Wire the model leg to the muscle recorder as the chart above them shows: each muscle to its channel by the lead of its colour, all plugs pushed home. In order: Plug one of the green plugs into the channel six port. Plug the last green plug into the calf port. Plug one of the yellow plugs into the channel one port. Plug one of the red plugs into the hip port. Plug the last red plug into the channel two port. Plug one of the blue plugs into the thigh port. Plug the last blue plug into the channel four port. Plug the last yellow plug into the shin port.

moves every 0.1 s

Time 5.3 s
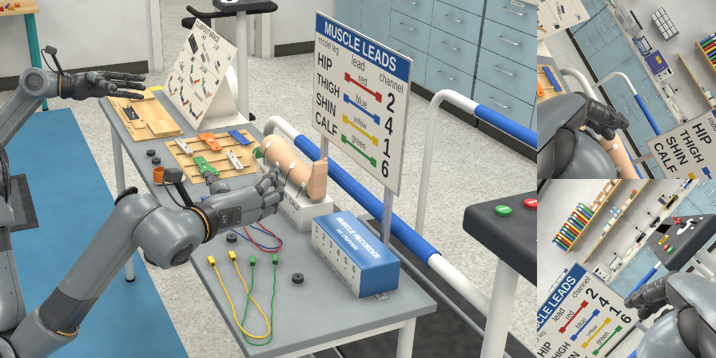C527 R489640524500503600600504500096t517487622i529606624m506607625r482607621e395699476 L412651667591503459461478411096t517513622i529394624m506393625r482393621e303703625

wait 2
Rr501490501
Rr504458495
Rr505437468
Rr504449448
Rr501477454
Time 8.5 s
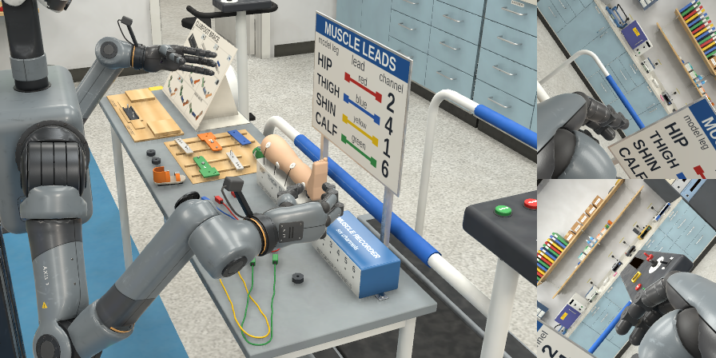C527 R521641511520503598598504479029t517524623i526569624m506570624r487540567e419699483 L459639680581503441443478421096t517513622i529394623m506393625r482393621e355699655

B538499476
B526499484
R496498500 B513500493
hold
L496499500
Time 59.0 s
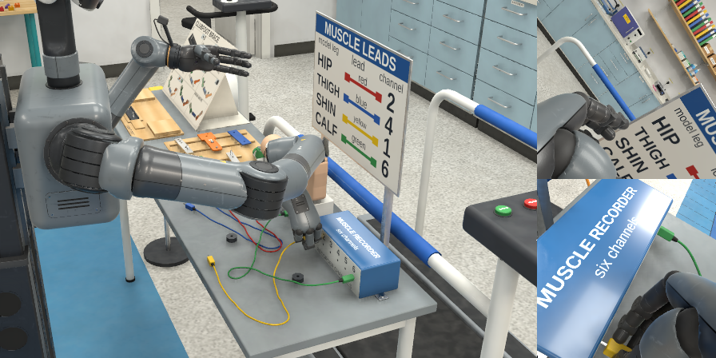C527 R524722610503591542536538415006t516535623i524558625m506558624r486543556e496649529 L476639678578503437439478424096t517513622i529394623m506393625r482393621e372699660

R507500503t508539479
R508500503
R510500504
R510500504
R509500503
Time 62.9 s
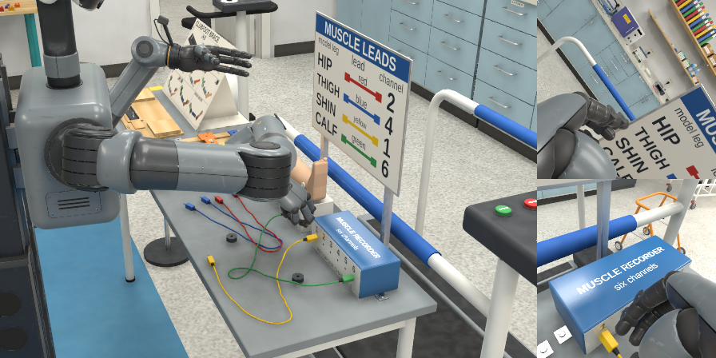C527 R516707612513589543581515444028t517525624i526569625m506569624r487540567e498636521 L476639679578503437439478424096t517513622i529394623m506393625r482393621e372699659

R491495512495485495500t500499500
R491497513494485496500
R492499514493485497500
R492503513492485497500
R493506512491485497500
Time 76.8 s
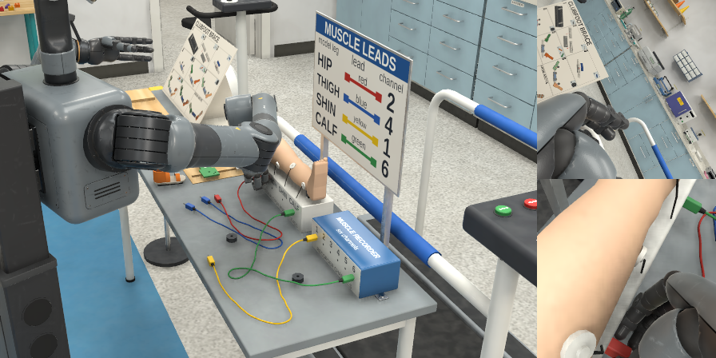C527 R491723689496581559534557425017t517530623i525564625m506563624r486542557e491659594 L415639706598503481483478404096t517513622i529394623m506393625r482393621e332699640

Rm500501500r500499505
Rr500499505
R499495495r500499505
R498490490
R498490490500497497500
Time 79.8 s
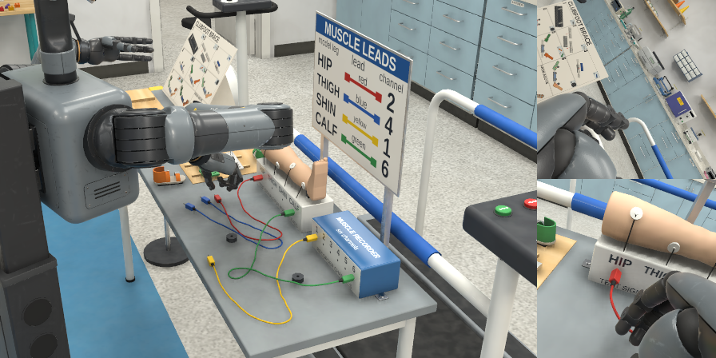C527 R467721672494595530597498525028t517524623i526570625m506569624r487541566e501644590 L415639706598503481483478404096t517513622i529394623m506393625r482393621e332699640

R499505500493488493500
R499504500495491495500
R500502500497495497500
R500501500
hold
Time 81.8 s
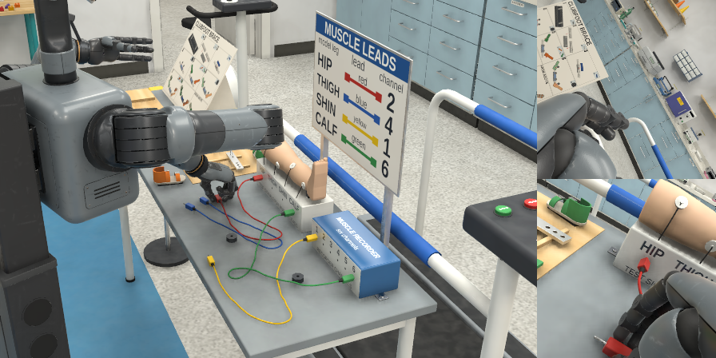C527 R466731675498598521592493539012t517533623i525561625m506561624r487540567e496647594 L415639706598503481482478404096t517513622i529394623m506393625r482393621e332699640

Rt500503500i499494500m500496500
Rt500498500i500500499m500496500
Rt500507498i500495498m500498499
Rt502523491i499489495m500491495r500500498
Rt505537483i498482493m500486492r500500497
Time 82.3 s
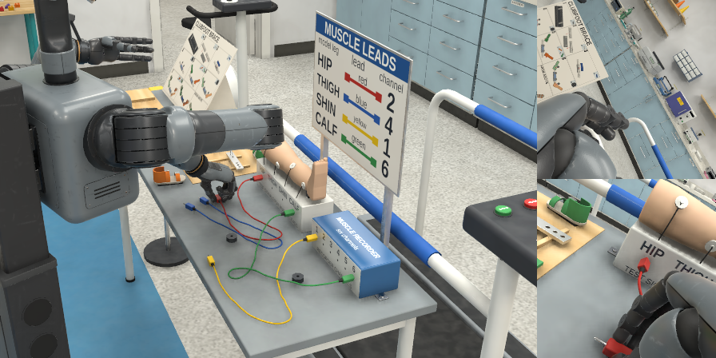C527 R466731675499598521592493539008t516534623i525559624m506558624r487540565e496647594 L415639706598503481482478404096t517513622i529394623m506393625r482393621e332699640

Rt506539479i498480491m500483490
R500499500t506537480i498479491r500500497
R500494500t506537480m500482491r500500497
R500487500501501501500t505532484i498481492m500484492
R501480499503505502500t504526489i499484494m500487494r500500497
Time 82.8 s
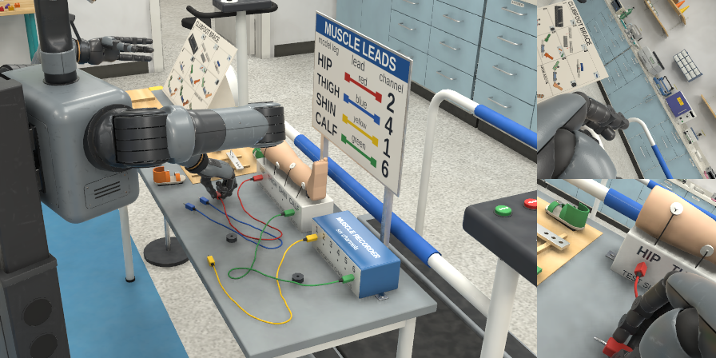C527 R466727675498597522593494537006t516536623i525559625m506559624r487540561e497645594 L415639707598503481482478404096t517513622i529394623m506393625r482393621e332699640

R501471498505508503500
R502458496507511504500r500501497
R504450493508513504500t505530486i499482493m500485493
R505449489508513504500t506534483i498481492m500483491r500501498e512484486
R507450486508513504500t507537480i498479490m500482490r500501498
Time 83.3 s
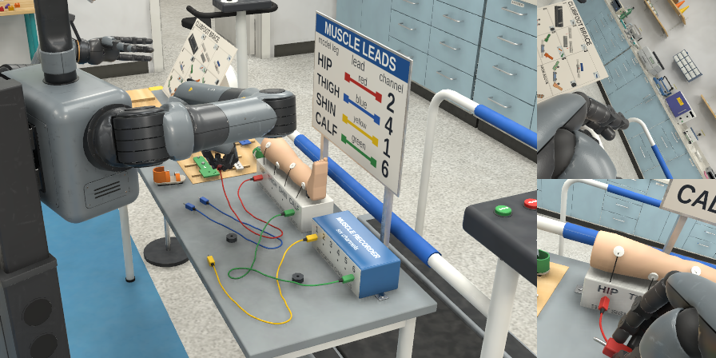C527 R467705672497594535598497518007t516536623i525559625m506559624r487541558e502637589 L415639707598503481482478404096t517513622i529394623m506393625r482393621e332699640

R509452482508514504500r500501499
R511453477507514504500
R514457472506514503500r500501500
R517462467506514503500
R519468462506514503500
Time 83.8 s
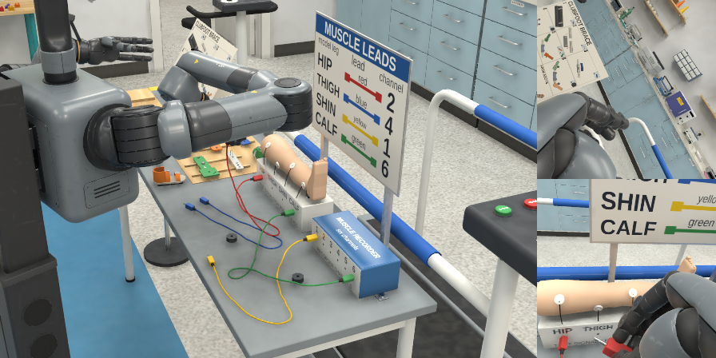C527 R475679657502587549599504490006t516536623i525558625m506559624r486543557e510627576 L415639707598503481482478404096t517513622i529394623m506393625r482393621e332699640

R521475459505513503500
R523483456504513503500
R525490454504514503500
R526498453503514503500
R526506453502514504500
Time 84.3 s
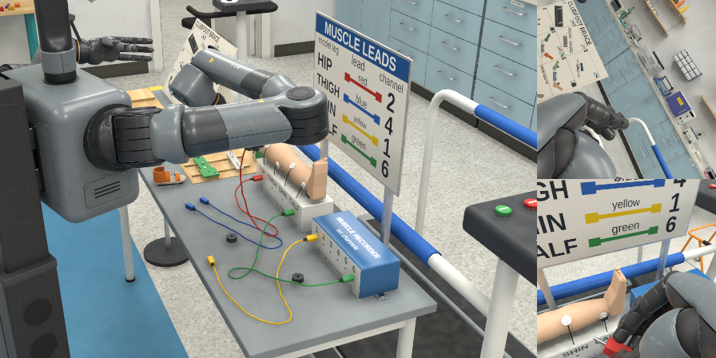C527 R488672635509583555594511468006t516536623i525558625m506559624r486543557e516623551 L415639706598503481482478404096t517513622i529394623m506393625r482393621e332699640

R525513455502514504500
R525518456502514504500t506532484i498481492m500484491
R524523459501513504500t506530486i499483493m500485492
R523529463500513504500t505526489i499485494m500487494
R522534466500513505500
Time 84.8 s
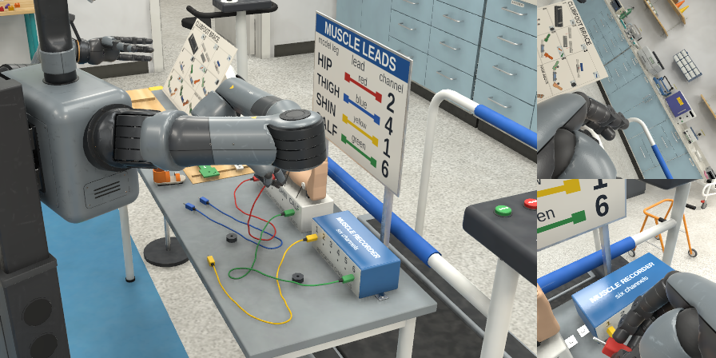C527 R503685611517583554580520444007t517535623i525559625m506558624r486543557e513623525 L415639706598503481482478404096t517513622i529394623m506393625r482393621e332699640

R520537470500513505500t505528487i499484493m500486493
R519541474500513506500t506532484i499482492m500485491
R518544478500512506500t506535481i498480491m500483490
R515547483500512506500t506537480i498479490m500482490
R512546488500512507500
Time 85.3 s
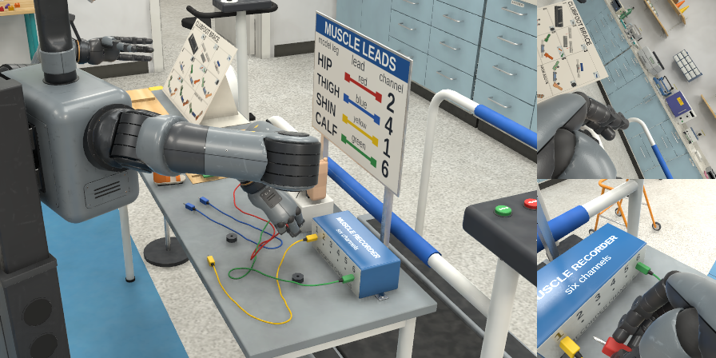C527 R513709599519584550562529427006t517536623i525559625m506558624r486543557e510629516 L415639706598503481482478404096t517513622i529394623m506393625r482393621e332699640

R509541494500512507500
R507533497500511507500
R504524499500509506500
R502516500500507504500t506535481i498480491m500483491
Rt505529486i499483493m500486493r500500499
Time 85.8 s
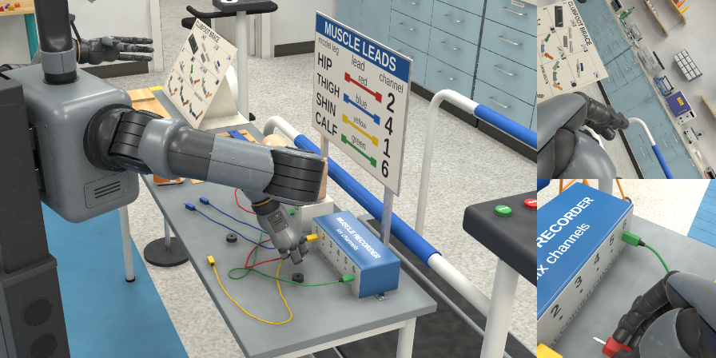C527 R516724597519586547545535418006t517536623i525559625m506558624r486543556e511638520 L415639706598503481483478404096t517513622i529394623m506393625r482393621e332699640

Rt505526489i499485494m500488494
R500500500
R500500500
R502500500500500502500
R506498503499501505500
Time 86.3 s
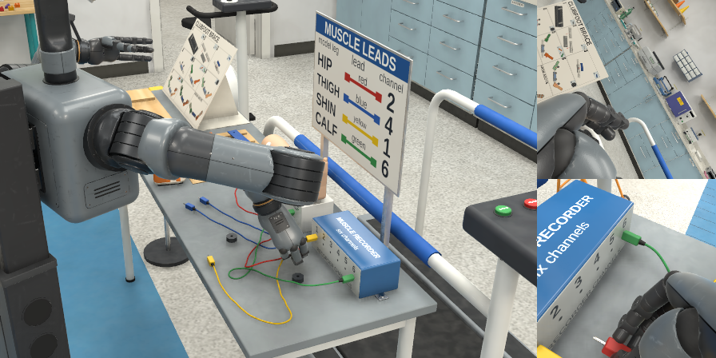C527 R516724597517587546544535418007t517535623i525559625m506558624r486543556e511638520 L415639706598503481482478404096t517513622i529394623m506393625r482393621e332699640

R512497505498501508500
R516497507498501510500
R516497507498501509500t504529487i499484493m500487493r500500501
R514498506499501507500t505532484i498482492m500485492
R512499505499501505500t505533484
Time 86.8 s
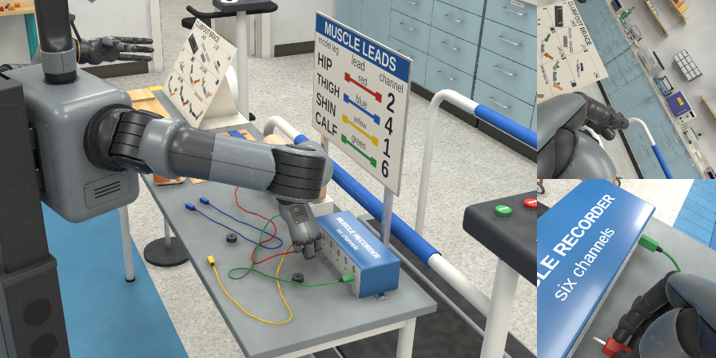C527 R524723601504590543537539415006t517535623i525559624m506558624r486543556e512637521 L415639706598503481483478404096t517513622i529394623m506393625r482393621e332699640

R509499503t505529487i499483493m500487493
R506499502t504526489i499485494m500488494
R505500502
R504500502
R503500501
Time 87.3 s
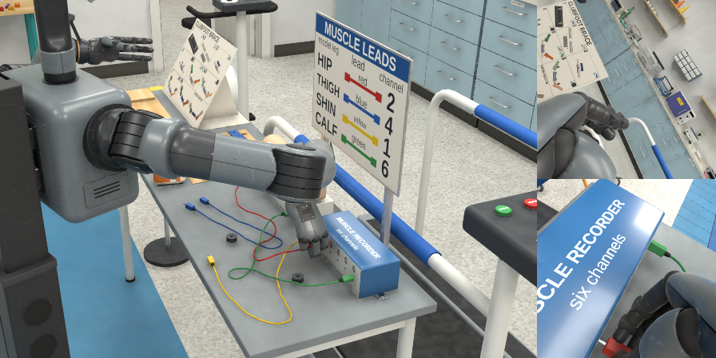C527 R527723602503590542536539415007t517535623i525558625m506558624r486543557e512638523 L415639706598503481482478404096t517513622i529394623m506393625r482393621e332699640

Rt505531486i499483493m500486493
Rt506534483i498481492m500484492
Rt507537480i498479490m500482490
R502500501
R505500502
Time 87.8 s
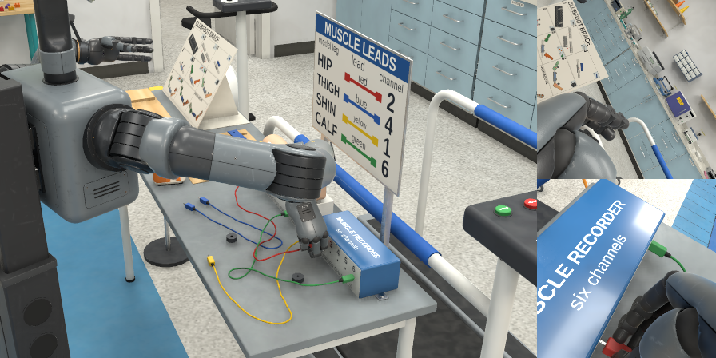C527 R527723602503590542536539415006t517536623i525558624m506558624r486543557e512638523 L415639706598503481482478404096t517513622i529394623m506393625r482393621e332699640

R508500503
R509501504
R510500504
R510500504
R508501503
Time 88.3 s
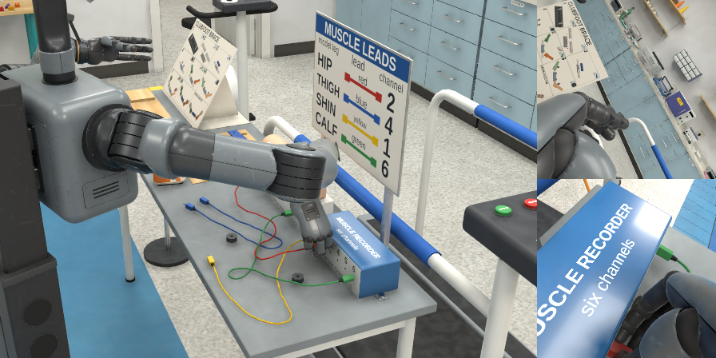C527 R529723603503591542536538415006t516536623i525558624m506558624r486543557e513639524 L414639706598503481482478404096t517513622i529394623m506393625r482393621e332699640

hold
R506500502
R503500501
R501500500
R499500499
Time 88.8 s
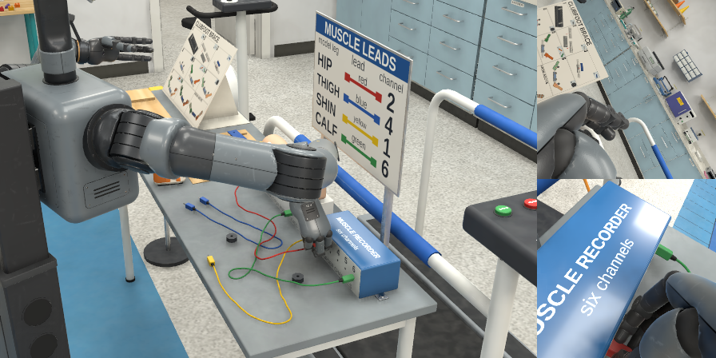C527 R529723603503590542536539415006t517536623i525558624m506558624r486543557e513638524 L415639706598503481482478404096t517513622i529394623m506393625r482393621e332699640

R498500499
Rt507536481i498480491m500483490
Rt506529487i499483493m500486493r500500499
Rt505526489i499485494m500488494
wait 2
Rt503523491i499487495m500489495
Rt501510497i500494498m500495498
Rt500499500i500501500m500501500
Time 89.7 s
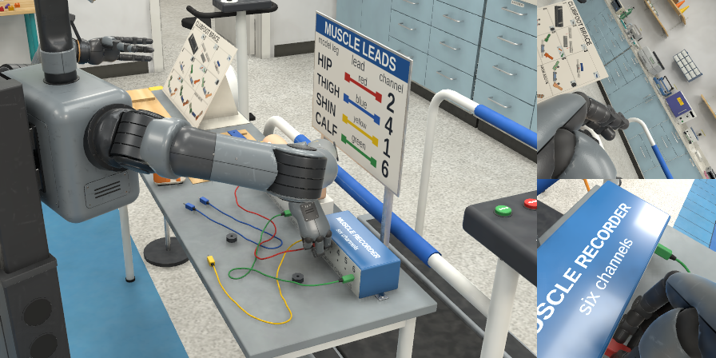C527 R529723603503590543536539415007t518535623i525559625m506558624r486543556e513638523 L415639706598503481483478404096t517513622i529394623m506393625r482393621e332699640

hold
Rt500499500i500502500m500502500
Rt500499500i500502500m500502500
Rt500496500i500504500m500504500r500500501
Rt500495500m500504500r500499505
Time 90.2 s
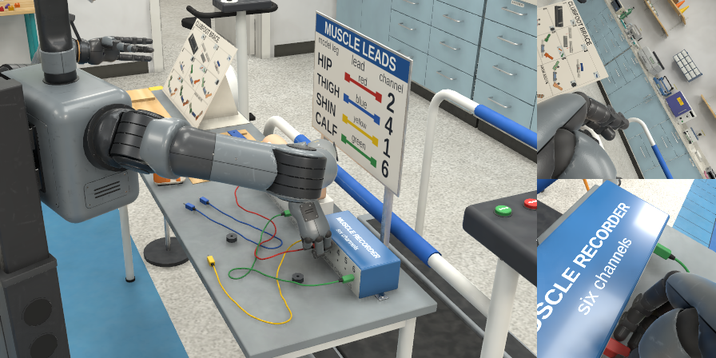C527 R528723603503590542536539415014t518531623i525562625m506562624r486543556e512638523 L415639706598503481482478404096t517513622i529394623m506393625r482393621e332699640

Rt499496500i500503500r500497506
Rt499499500r500498507
Rr500499506
R499495497
R497489493r500500503
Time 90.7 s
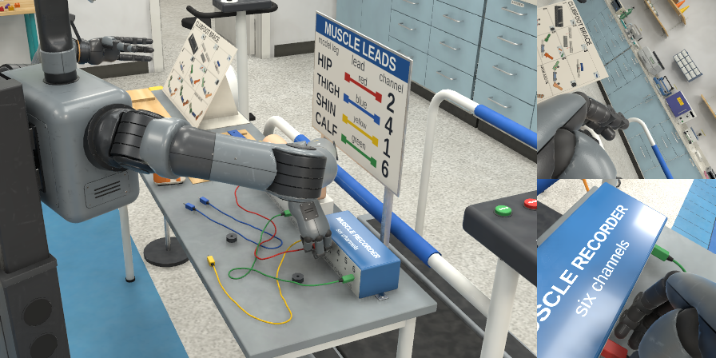C527 R528722602503590542536538415020t517528623i525565625m506564624r487540565e512638523 L415639706598503481482478404096t517513622i529394623m506393625r482393621e332699640

R493484492501497498500
R489483494501493496500t500499500m500501500
R483483502501489494500
R477484510501487492500t500498500i500502500m500502500
R474488515501486492500t500499500e503496508
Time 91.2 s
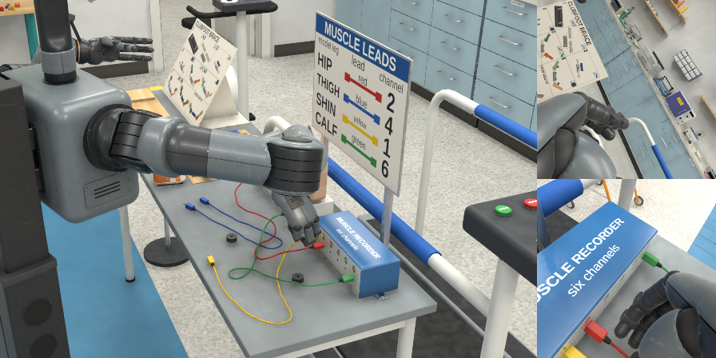C527 R521713602505589545552536423022t517527623i525566625m506566624r487540567e511632518 L415639706598503481482478404096t517513622i529394623m506393625r482393621e332699640

R474491518502485492500t500498500i500502500m500502500
R475494520502485492500
R475495520502485493500t500498500i500502500m500502500
R475496521502485494500
R475498522502485494500m500502500
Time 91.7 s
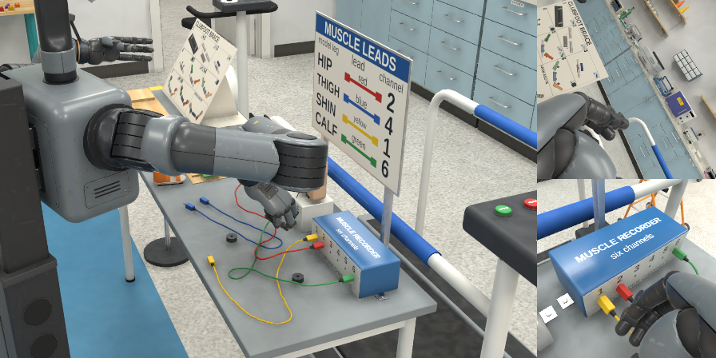C527 R505709614503587550578529445027t517525623i525569625m506568624r487540567e513634526 L415639706598503481483478404096t517513622i529394623m506393625r482393621e332699640

R475498522502485494500t500499500i500501500
R476498522501484494500
R477499522501484494500
R476500523501484495500
R476501523501484495500
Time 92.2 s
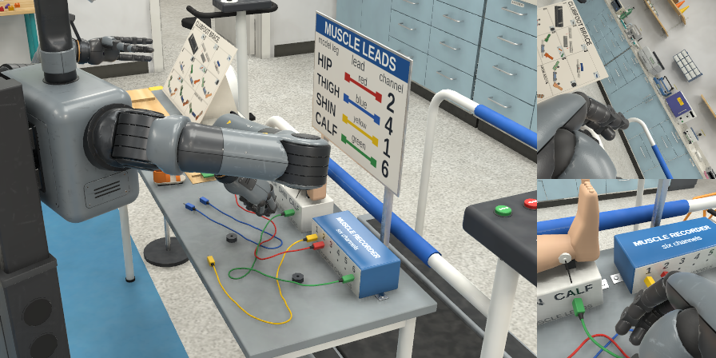C527 R492709625498585552593521469029t517524623i526569625m506570624r487540567e515639538 L415639706598503481483478404096t517513622i529394623m506393625r482393621e332699640

R477501523500484495500
R477501523499484496500
R477502523499484496500e500503526
R477503523499483496500
R477503523498483496500
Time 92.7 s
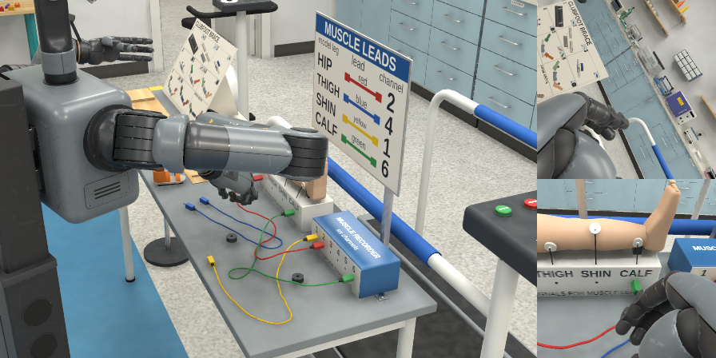C527 R478710639489587548599511503029t517524623i526569625m506570624r487540567e515642552 L415639706598503482483478404096t517513622i529394623m506393625r482393621e332699640

R477503523498484495500
R476503523497484495500
R477504523497483495500
R477505523496483495500
R476506523496484495500
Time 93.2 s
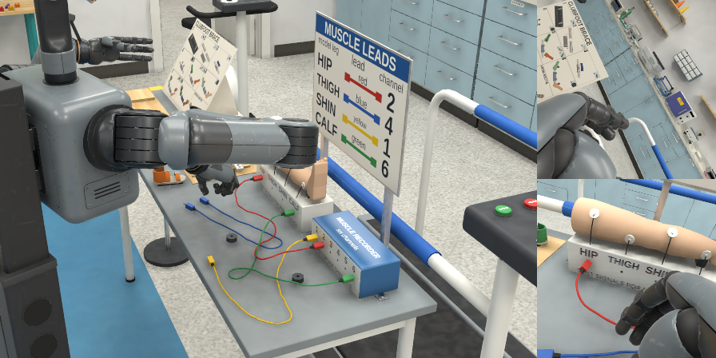C527 R464713651484591538594502533029t517524623i526569625m506570624r487540567e512644567 L415639706598503482483478404096t517513622i529394623m506393625r482393621e332699640

R476508522496484494500
R477510521496483494500
R477511520495483494500
R479513516495484493500
R484514510496484493500
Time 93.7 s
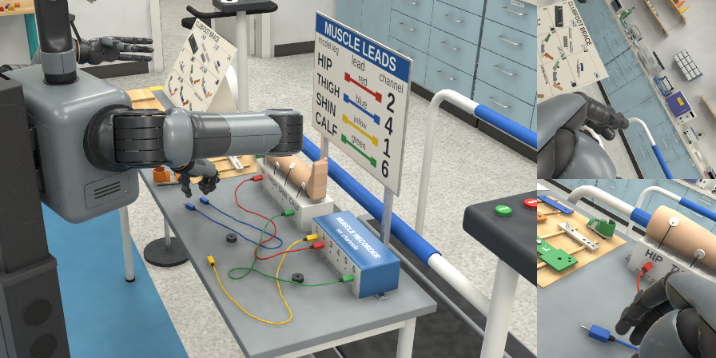C527 R452720661487596524579495561029t517524623i526569625m506570624r487540567e506644582 L415639707598503482483478404096t517513622i529394623m506393625r482393621e332699640

R489513505496486494500
R494510501497489495500
R497506499498493497500
hold
hold
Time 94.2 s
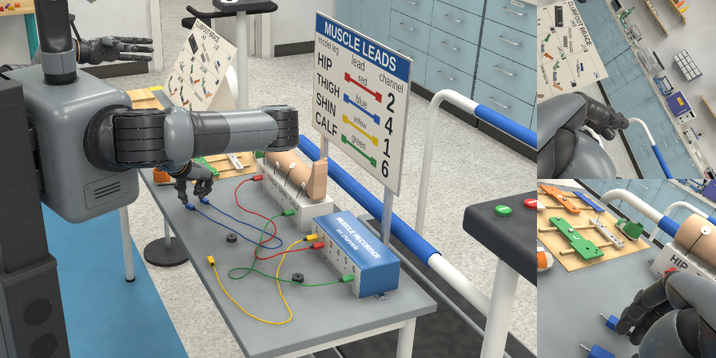C527 R449723661490598519569493572029t517524623i526569625m506570624r487540567e504644586 L415639706598503481482478404096t517513622i529394623m506393625r482393621e332699640

R499506502501500500500
R498512504
R498514504
R498513504500499500500
R498510503
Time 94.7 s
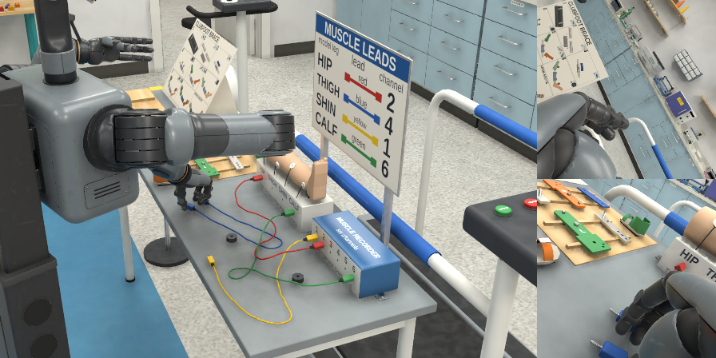C527 R448730663490598519568493573029t517524623i526569625m506570624r487540567e502647587 L415639706598503481483478404096t517513622i529394623m506393625r482393621e332699640

R499507501
R500505500
R500503500
hold
hold
R501502501
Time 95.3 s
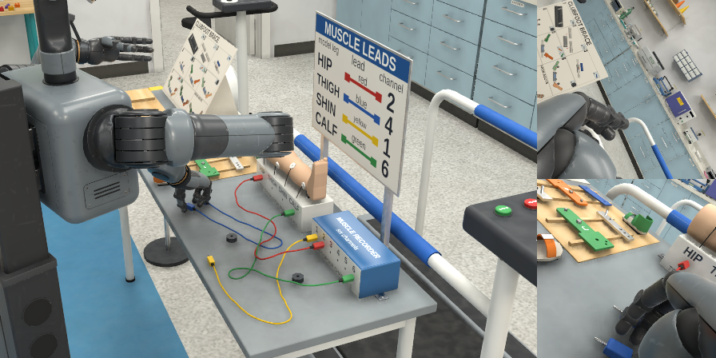C527 R448731664490598519568493573028t516525623i526569625m506570624r487540567e501648588 L415639706598503481482478404096t517513622i529394623m506393625r482393621e332699640

R501501501t500501501i500497500m500498501
Rt500504501i499494500m500496501
R500501500m500495500
Rt501506500i499494500m500494500
Rt501507500i499494500m500494500
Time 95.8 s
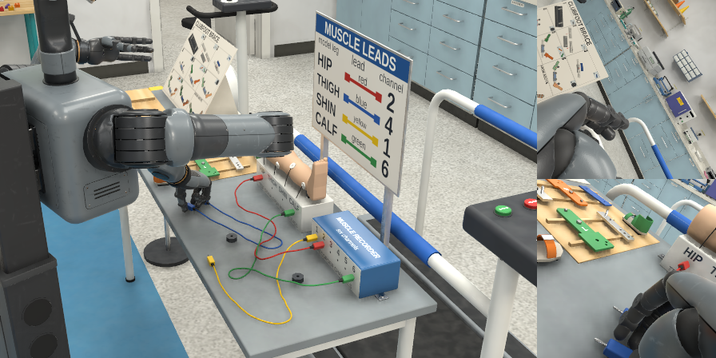C527 R448730664490598519568493573018t517528624i525562625m506563625r487540567e501648588 L415639706598503481482478404096t517513622i529394623m506393625r482393621e332699640

Rt500507500i499494500m500495500
R501501500t500507499i499494499m500494499
Rt500507499i499494499m500494499
Rt500503499i500498500m500499500
Rt502518494i499492497m500494497r500500499
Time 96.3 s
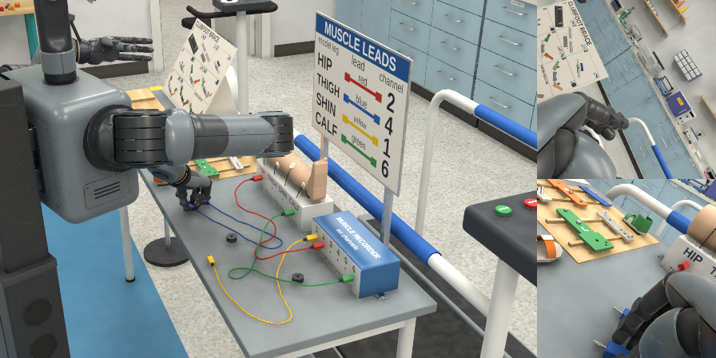C527 R448730664490598519568493573010t517532624i524558625m506558625r487540567e501648588 L415639706598503481482478404096t517513622i529394623m506393625r482393621e332699640

Rt504533486i499484493m500487493r500500497
Rt506542477i498478489m500481489
Rt506541478r500500497
Rr500500497
Rr500500497
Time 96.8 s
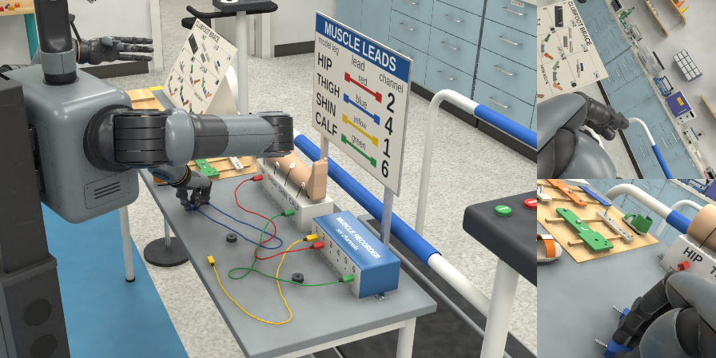C527 R448731664490598519568492572006t516535623i524557625m506558624r487541562e501648588 L415639706598503481482478404096t517513622i529394623m506393625r482393621e332699640

R500499500r500500497
R500495500
R500491500i498478489r500501497
R501490500502504502500
R501491499504509505500
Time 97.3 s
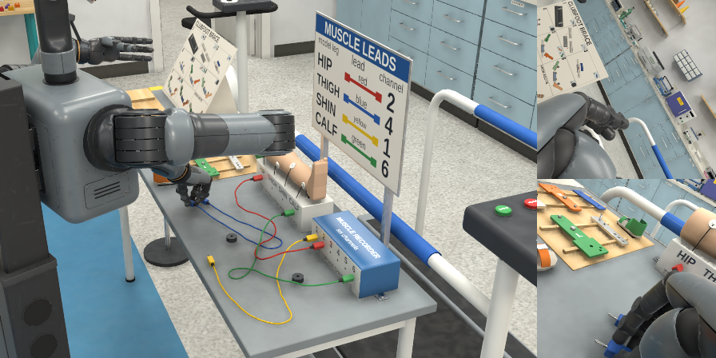C527 R449728664489597521570492571006t516535623i524557625m506558624r487541558e502647587 L415639706598503481482478404096t517513622i529394623m506393625r482393621e332699640

R502490499505513507500r500501498
R503486499506515508500
R505486498506515507500
R507486499506516507500
R508488499506516507500
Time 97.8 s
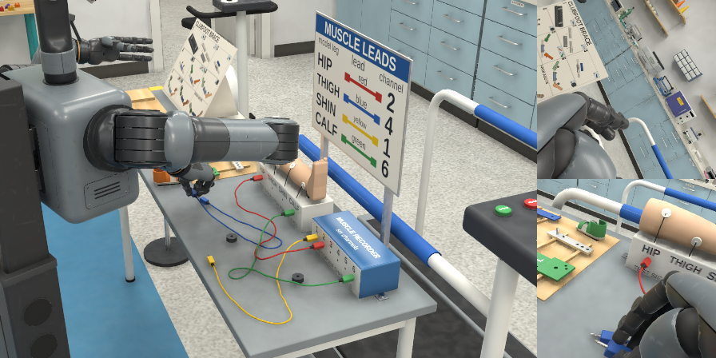C527 R451720664483592536589498545006t516535623i524557625m506558624r486542556e504650583 L415639706598503481482478404096t517513622i529394623m506393625r482393621e332699640

R509489499507516507500
R511490500507517506500
R513491499506517506500
R513493499505516506500
R513495499505516505500
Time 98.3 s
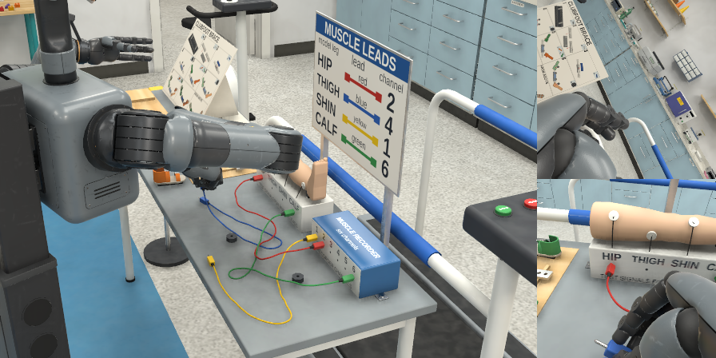C527 R458715664486585551599506516006t516535623i524557625m506558624r486542556e505653580 L415639706598503481482478404096t517513622i529394623m506393625r482393621e332699640

R514496500504516505500t508540478r500501500e500496502
R515497500504516505500e500489506
R515498500504517505500e500490506
R515499500503516505500
R515500501502516505500
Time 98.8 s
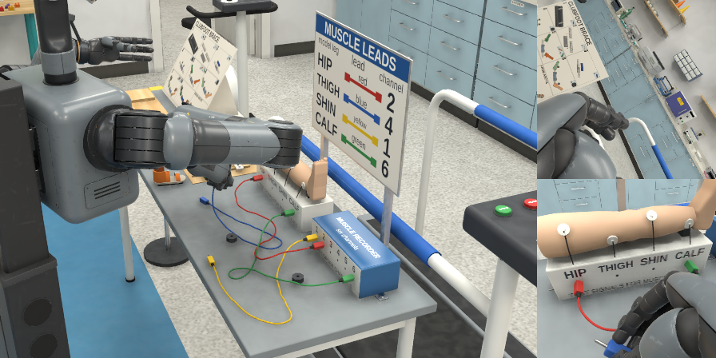C527 R465713664494580560598515489006t516535623i524558625m506558624r486543556e505651581 L415639707598503481483478404096t517513622i529394623m506393625r482393621e332699640

R515502500502516505500e498500503
R514502501501516505500e498495506
R514502502501516505500e498499504
R514504502501516505500
R514505501500515506500
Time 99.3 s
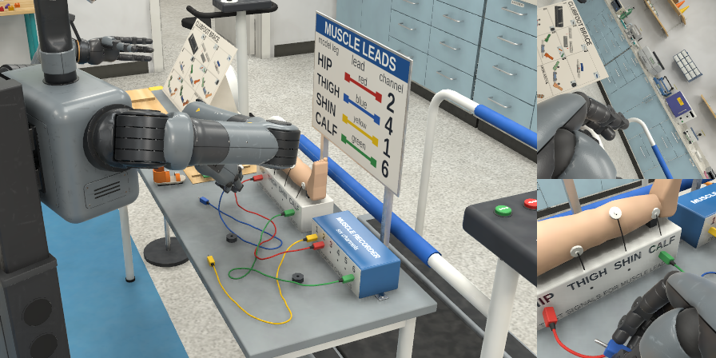C527 R475715665506579561586527457006t516535623i524558625m506558624r486543556e504651582 L415639707598503481483478404096t517513622i529394623m506393625r482393621e332699640

R514505501500515507500
R514506502500515507500
R513508502500515507500
R512508502500514507500
R512509502500514508500
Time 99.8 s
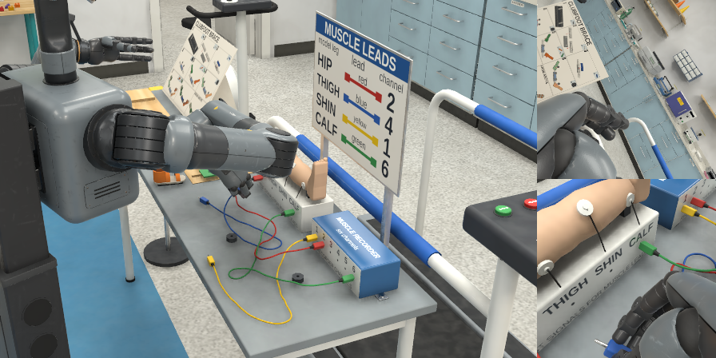C527 R481718666512580559569536437006t516535623i524558625m506558624r486543556e502656582 L415639706598503481483478404096t517513622i529394623m506393625r482393621e332699640

R512510503500514508500
R509509503500514508500
R506508502500514508500
R505506502500512507500
R503505501500509506500
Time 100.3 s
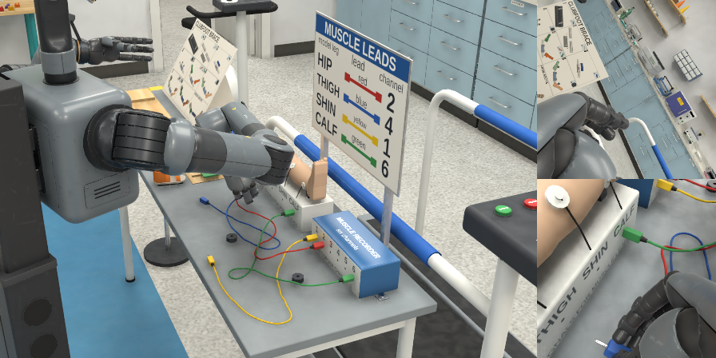C527 R486723668514582555542545421006t516535623i524558625m506558624r486543556e500660583 L415639706598503481483478404096t517513622i529394623m506393625r482393621e332699640

hold
R501500500500501501500
Rt508539479i498477489m500481489
R500500500
R500500500500500501500
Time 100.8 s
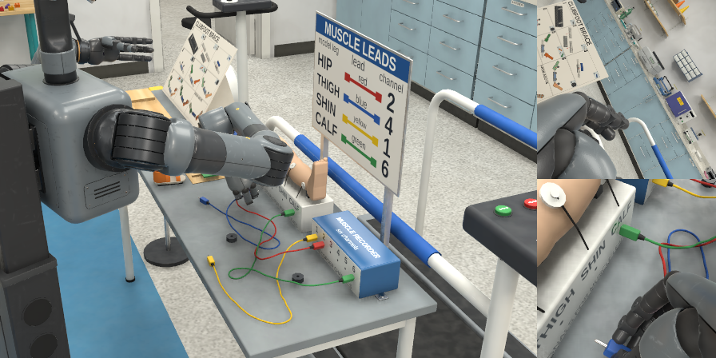C527 R487724668514583554539546420006t517535623i524558625m506558624r486543556e499661583 L415639706598503481482478404096t517513622i529394623m506393625r482393621e332699640

R505499502499500504500
R510498504498500506500
R514497505497500507500
R516497506497500508500
R515497506498500507500
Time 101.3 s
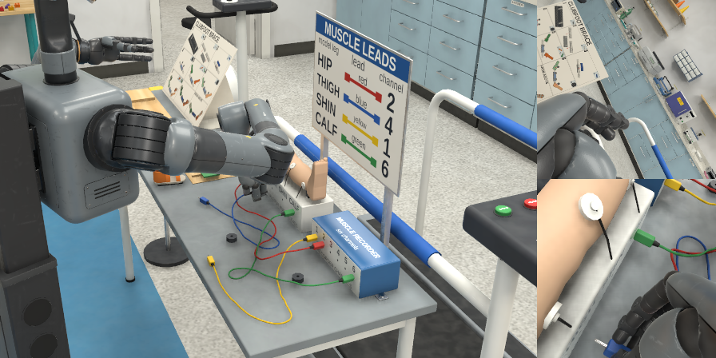C527 R493723670503586550533546418006t517535623i524558625m506558624r486543556e500660583 L415639706598503481483478404096t517513622i529394623m506393625r482393621e332699640

R512498505498500505500
R509499504
R506500503
R505500502
R505500502
